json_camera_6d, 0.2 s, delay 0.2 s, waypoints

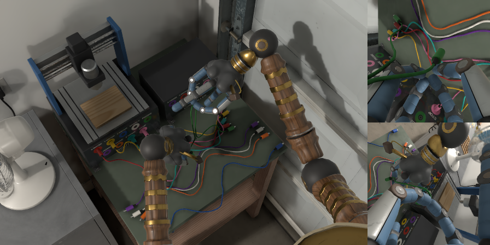R 31 -54 1371, -69 60 40, -58 -79 18, 0, tips 0 -7 164, 129 0 171, 0 8 164, -115 0 177. L -7 74 1559, 28 0 96, 35 93 -10, 17, tips 0 23 176, 16 -5 175, -2 -14 174, -8 4 171. Base. Camera 2301, -3 -50 -87
{"right": {"position": [0.031, -0.054, 1.371], "rotation": [-0.429, 0.110, -0.896, -0.583, -0.792, 0.182], "gripper": 0.000, "thumb": [0.000, -0.007, 0.164], "index": [0.129, 0.000, 0.171], "middle": [0.000, 0.008, 0.164], "ring": [-0.115, 0.000, 0.177]}, "left": {"position": [-0.007, 0.074, 1.559], "rotation": [0.895, -0.362, -0.260, 0.348, 0.932, -0.102], "gripper": 0.017, "thumb": [0.000, 0.023, 0.176], "index": [0.016, -0.005, 0.175], "middle": [-0.002, -0.014, 0.174], "ring": [-0.008, 0.004, 0.171]}, "base": [0.000, 0.000, 0.000]}

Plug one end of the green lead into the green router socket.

{"right": {"position": [0.029, -0.061, 1.375], "rotation": [-0.314, 0.169, -0.934, -0.725, -0.678, 0.121], "gripper": 0.000, "thumb": [0.000, 0.003, 0.157], "index": [0.129, 0.000, 0.171], "middle": [0.000, -0.007, 0.153], "ring": [-0.115, 0.000, 0.177]}, "left": {"position": [-0.008, 0.075, 1.557], "rotation": [0.923, -0.205, -0.325, 0.209, 0.978, -0.024], "gripper": 0.030, "thumb": [0.000, 0.025, 0.178], "index": [0.025, 0.000, 0.179], "middle": [0.000, -0.024, 0.179], "ring": [-0.024, 0.001, 0.178]}, "base": [0.000, 0.000, 0.000]}
